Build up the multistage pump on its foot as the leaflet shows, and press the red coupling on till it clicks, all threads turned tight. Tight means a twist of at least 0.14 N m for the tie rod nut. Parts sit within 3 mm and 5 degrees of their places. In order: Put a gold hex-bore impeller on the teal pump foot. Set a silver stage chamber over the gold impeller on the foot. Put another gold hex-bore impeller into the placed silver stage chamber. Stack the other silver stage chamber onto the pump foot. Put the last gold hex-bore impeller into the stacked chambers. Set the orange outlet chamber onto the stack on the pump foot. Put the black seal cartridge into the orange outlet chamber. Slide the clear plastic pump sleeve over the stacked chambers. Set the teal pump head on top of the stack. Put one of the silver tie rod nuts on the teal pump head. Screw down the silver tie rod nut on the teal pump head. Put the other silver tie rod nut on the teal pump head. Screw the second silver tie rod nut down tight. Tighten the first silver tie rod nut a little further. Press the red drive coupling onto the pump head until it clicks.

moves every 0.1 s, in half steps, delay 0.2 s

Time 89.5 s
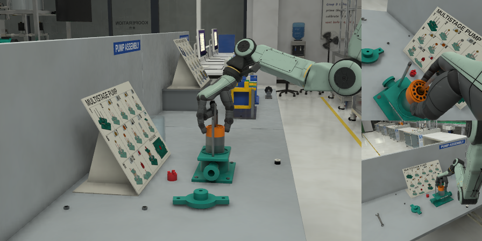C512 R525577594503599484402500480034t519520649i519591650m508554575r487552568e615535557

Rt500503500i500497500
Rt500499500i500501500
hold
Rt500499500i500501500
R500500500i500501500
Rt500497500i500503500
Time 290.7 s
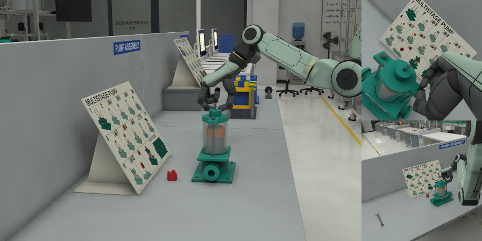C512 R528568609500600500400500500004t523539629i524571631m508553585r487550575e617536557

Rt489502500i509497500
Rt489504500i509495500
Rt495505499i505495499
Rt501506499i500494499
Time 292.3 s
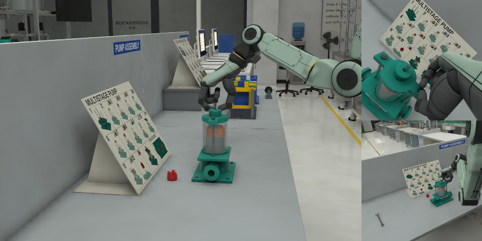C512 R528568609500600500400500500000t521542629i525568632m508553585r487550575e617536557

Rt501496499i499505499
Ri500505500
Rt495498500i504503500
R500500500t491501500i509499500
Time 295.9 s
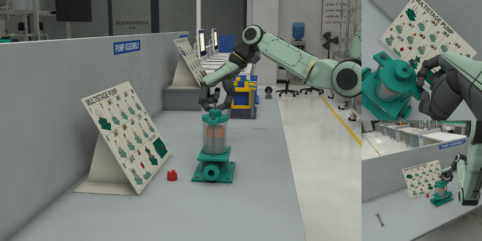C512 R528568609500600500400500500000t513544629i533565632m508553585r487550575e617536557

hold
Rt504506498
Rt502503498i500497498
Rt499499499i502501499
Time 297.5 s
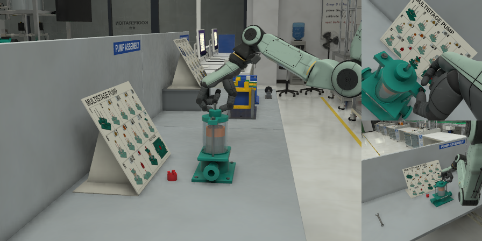C512 R528568609500600500400500499006t521538629i524575631m508552589r487548579e617536557

hold
hold
Rt500502500i500497500
R501502498t500505500i500495500
Ri501495500
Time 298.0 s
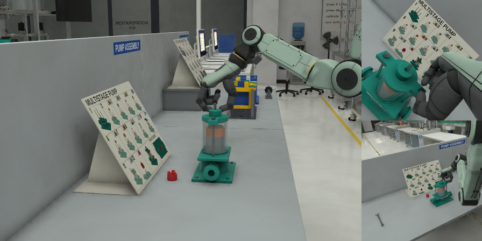C512 R528568608500600501400500496006t522538629i524575631m508552590r487548579e617536557

Ri501494500
Rt501498500i501495500
R500500500t500499499i500498499
Rt501503498i501497497m500500499r500501499
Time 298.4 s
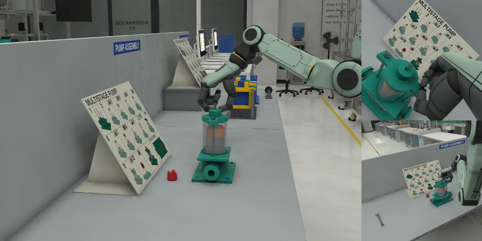C512 R528568608499600501400499496000t522542629i525569631m508552590r487548579e617536557

Rt500505498i500496497m500500498r500501498
R503500499500502500500m500500497
R501500498500504500500r500500498
R500500500500506500500t501505498i501494498m500500498r500500498
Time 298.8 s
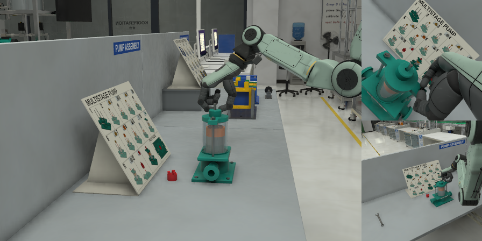C512 R528568608500600501400500496000t522541628i524569630m508552588r487549578e617536557

Rm500500498
R502500501500504500500
R502502501500506500500t501507497i501493496r500500499
R500502500501506498500
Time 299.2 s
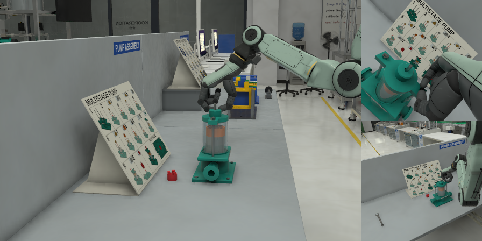C512 R528568608500600501400500500000t522541628i524568631m508553585r487549576e617536556

R502502501501506498500
R502500501500506500500t502508497i502491496m500500498r500500499
R502500501500506500500t502509496
R502502501500508500500
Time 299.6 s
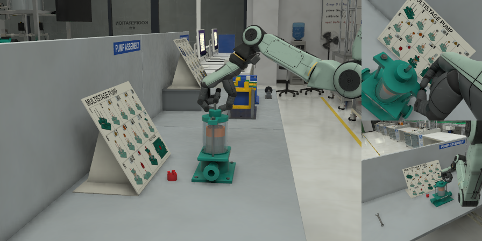C512 R528568608500600501400500504000t522542628i524568631m508552585r487549575e618537555

R500502500500508500500t501510495i501490494r500501499
R501502498500508500500
R502502501500508500500t502511495i502489494m500500499
R502502501500508500500
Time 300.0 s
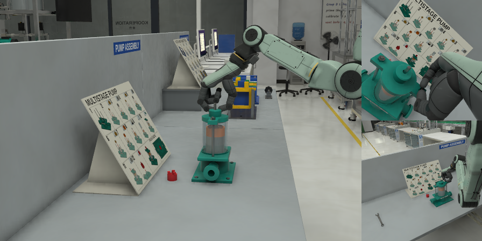C512 R528568608500600501401500510000t522542629i524568631m508552583r487550574e618537554

R502502501500508500500t502512494i502488493m500500499r500500499
R502502501500508500500
R502502501500510500500t502514493i503487492m500500499r500500499
R502502501500510500500
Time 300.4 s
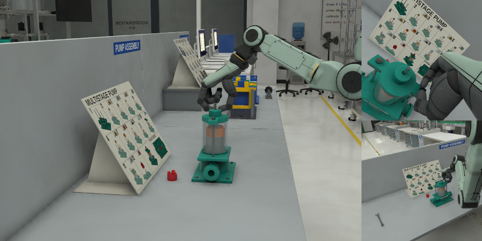C512 R528568608500600501401500516000t522542629i524568631m508552582r487550573e619537553

R502502501500510500500t502515493i503485492r500500499
R500502500500510500500
R500502500500510500500t502515492i502484491m500501499
R502502501500512500500
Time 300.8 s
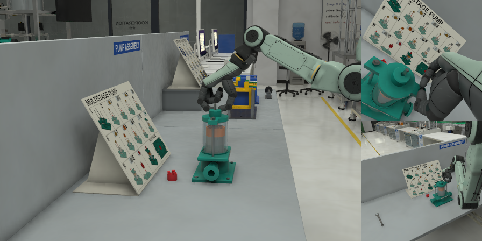C512 R528568608500600501403500524000t522542629i526568631m508552581r487550572e620538552

R502502501500512500500t503517491i503484490m500500499r500500499
R502502501500510500500
R502502501500506500500t503518490i504483489m500500499r500501499
hold
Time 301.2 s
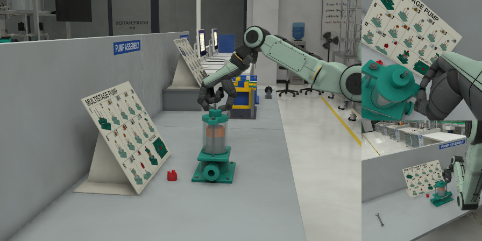C512 R528568608500600501405500532000t522542629i524568631m508553580r487550571e620538551

Rt503519489i504481488m500500499
hold
R502502501500502500500t503520488m500500499r500500499
R502502501500510500500i504480487
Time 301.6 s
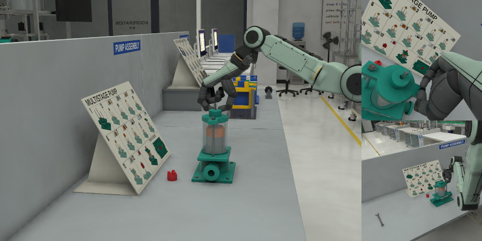C512 R528568608500600501406500534000t522542629i525568631m508553579r487551571e620538550

R502502501500518500500t504521488
R502502501500520500500
R502502501500520500500t504522487i505479486m500500499r500500499
R502502501500522500500
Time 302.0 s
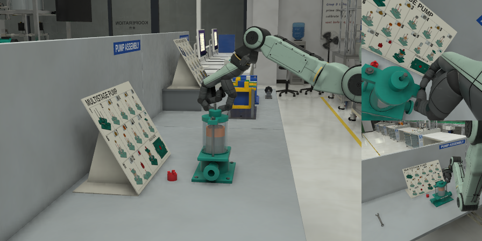C512 R528568608500600500410500544000t522542629i525568631m508553579r487551570e621539549

R502502501500522500500t504523486i505478485m500501499
R502502501500520500500
R502502501500520500500t504524485i505477484m500500499r500501499
R502502501500520500500
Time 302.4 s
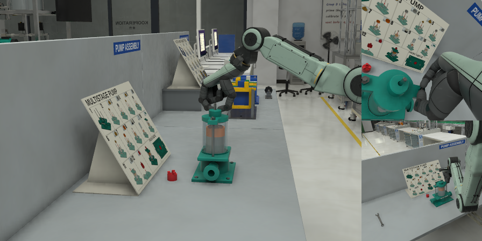C512 R528568608500600500418500558000t522542629i524568631m508554577r487551569e621539547

R502502501500522500500t504525484i505476483m500500499
R502502501501522498500
R502502501501520498500
R502502501500520500500
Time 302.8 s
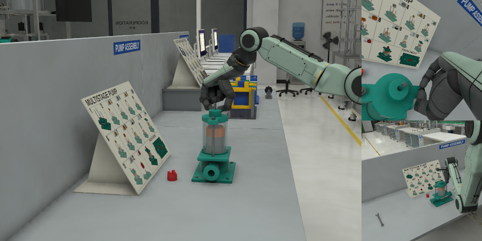C512 R528568608500600500427500569000t522542629i525568631m508554576r487552568e621539546

R502502501500520500500
R502502501500518500500
R502502501500518500500
R502502501498520499500
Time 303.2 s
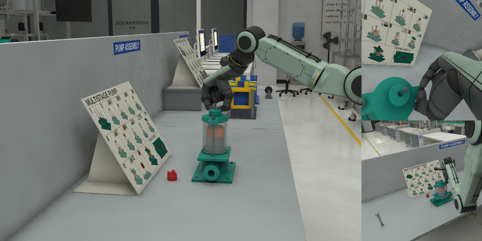C512 R528568608500600501439500579000t522542629i525568631m508554576r487552568e620539545

R502502501498518499500
R502502501500510500500
hold
hold
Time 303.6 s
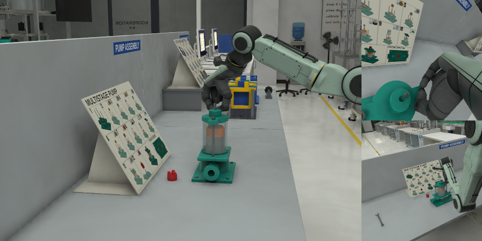C512 R528568608500600500450500587000t521542629i525568631m508554576r487552568e619539545

hold
hold
R500500500
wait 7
Rt505522487i504479486
Rt502510495i501491495
Rt500499500i500500501
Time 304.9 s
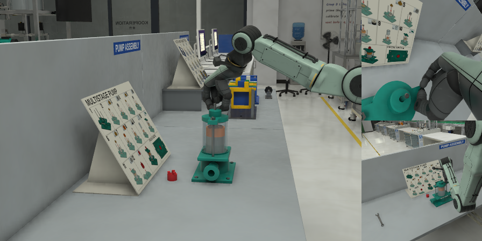C512 R528568608500600500450500587000t521542629i525568631m508554576r487552568e619539545

Ri500501500
Rt500499500
Rt500498500i500502500
Rt500497500i500503500
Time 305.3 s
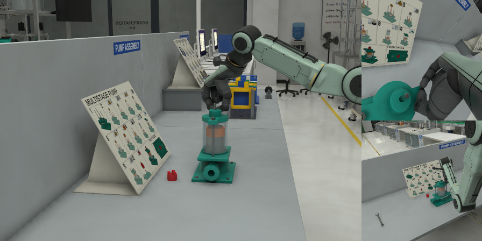C512 R528568608500600500450500587001t521541629i525569631m508554576r487552568e619539545

Rt500496500i500503500
Rt500499500i499503499m500499505r500498505
Rm500500507r500499506
Rt501501500m500500507r500499506
Rt501501500m500500507r500499506
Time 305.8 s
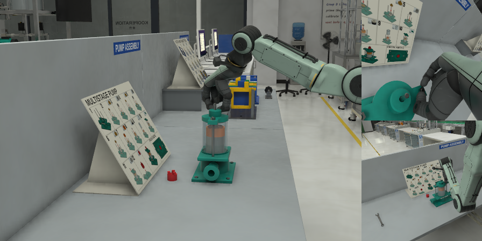C512 R528568608500600500450500587006t521538629i524573631m508553579r487550571e619539545

Rm500500503r500498505
Rm500500503r500499504
Rm500500502
Rt500499500i500501500
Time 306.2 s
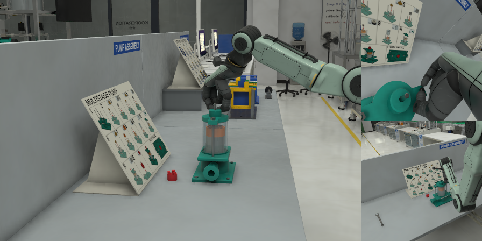C512 R528568608500600500450500587005t522539629i524574631m508553586r487549578e619539545

R500500500500494500500m500500502
R502502501500486500500
R503502499500478500500
R503500499500470500500
R500498500500466500500
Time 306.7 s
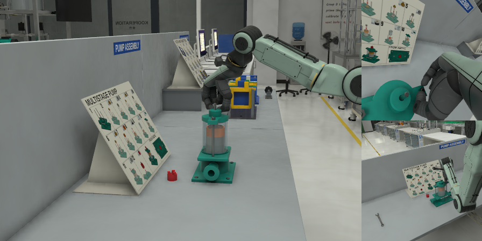C512 R528568608500600500444500583006t522538629i524575631m508553589r487549579e620539545

R500498500500466500500
R500500500500466500500
R499500502499466502500
R497500501497466501500
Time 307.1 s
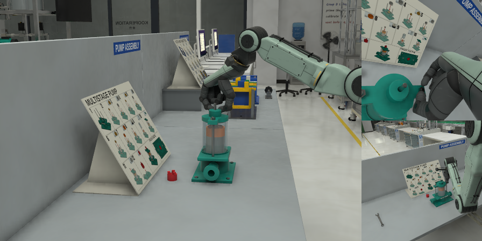C512 R528568608501600501427500568006t522538629i524575631m508553589r487549579e621539546

R500498500498466499500
R500498500500466500500
R498498499499466502500
R500500500500468500500
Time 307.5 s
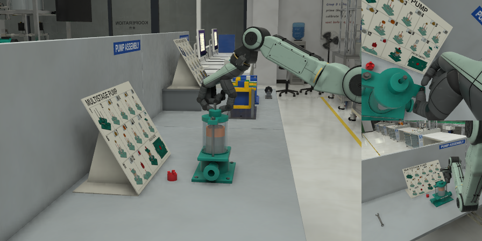C512 R528568608501600500410501543006t522538629i524575631m508553589r487549579e621538549

R500500500500466500500
R500500500498466499500
R500500500498466499500
R499500502499470502500
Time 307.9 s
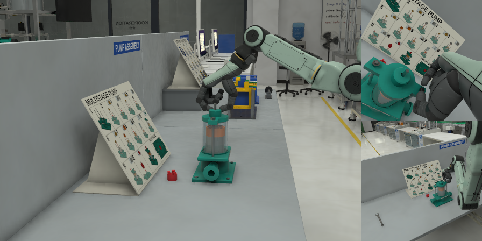C512 R528568608500600501402500521006t522538629i524575631m508553589r487549579e620538552

R498502499499474502500
R500502500500482500500
R500502500498488499500
R500500500
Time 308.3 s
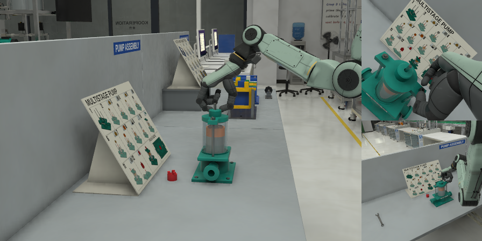C512 R528568608500600501400500498006t522538629i524575631m508553589r487549579e617536556

R500500500500498500500
hold
hold
Rt500503500i500497500
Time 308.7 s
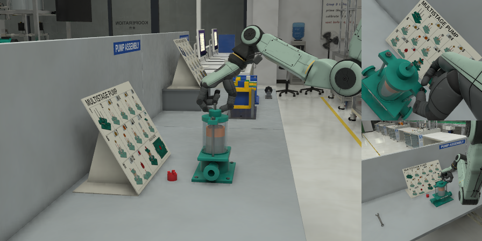C512 R528568608500600500400500492006t522538629i524575631m508553589r487549579e616536558

R498498499t500505500i500495500
Ri501495500
Rt500499500i501495500
Ri501495500
Ri500495500
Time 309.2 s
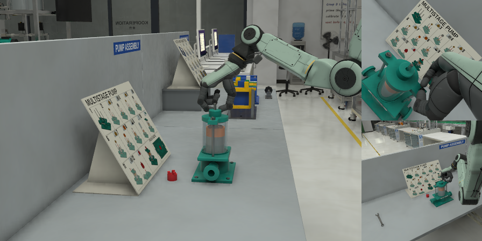C512 R528568608500600500400500492001t522541629i525569631m508553589r487549579e616536558

Rt500504498i500497497m500499499
Ri500498497m500499498r500500498
Rt501506498i501496497
R502500501500502500500i501495498m500500498r500500497
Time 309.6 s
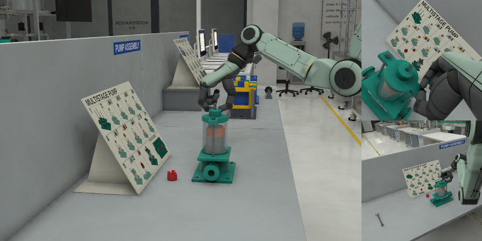C512 R527568608500600500400500492001t522540629i525567631m508553589r487549579e616535558

R500500500500504500500t501506498i501494498m500500498
R500500500500504500500i501493497m500500498r500500498
R500500500500504500500t501507497i501493497m500500498
R502500501500504500500t501508497m500500497r500501498
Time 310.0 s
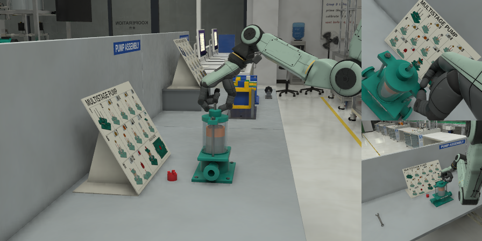C512 R527568608500600500400500494000t522541629i525568631m508552586r487549576e616536558

R502500501500506500500t501509496i501492496m500500497r500501497
R502502501500506500500i502491496m500500497
R502502501500506500500t502510495i502491495m500501497r500501498
R502502501500506500500i502490495
